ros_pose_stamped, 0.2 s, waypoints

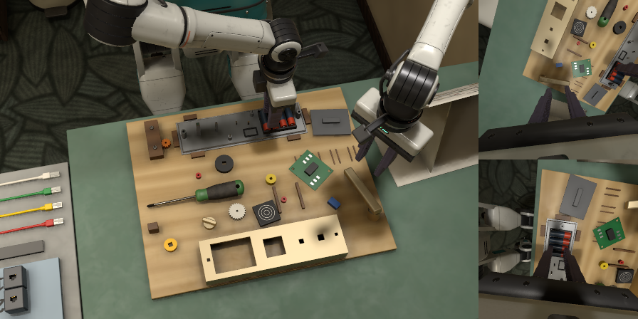R 350 89 847, 0 0 -100, 100 0 0, 28. L 544 231 948, 0 0 -100, -83 -56 1, 34. Base. Camera 957 -140 1904, -43 12 -89, 21 98 3
right_pose: {position: {x: 0.3496, y: 0.0888, z: 0.8466}, orientation: {x: -0.708, y: -0.706, z: 0.000, w: 0.001}}
right_gripper: {position: 0.0281}
left_pose: {position: {x: 0.5443, y: 0.2306, z: 0.9484}, orientation: {x: 0.883, y: -0.470, z: -0.001, w: 0.002}}
left_gripper: {position: 0.0340}
base: {forward: 0.0000, left: 0.0000, turn_left: 0.000}

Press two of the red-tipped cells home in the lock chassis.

right_pose: {position: {x: 0.3494, y: 0.1055, z: 0.8537}, orientation: {x: -0.705, y: -0.709, z: 0.000, w: -0.004}}
left_pose: {position: {x: 0.5442, y: 0.2304, z: 0.9491}, orientation: {x: 0.882, y: -0.470, z: 0.001, w: -0.001}}
base: {forward: -0.0007, left: 0.0000, turn_left: 0.000}
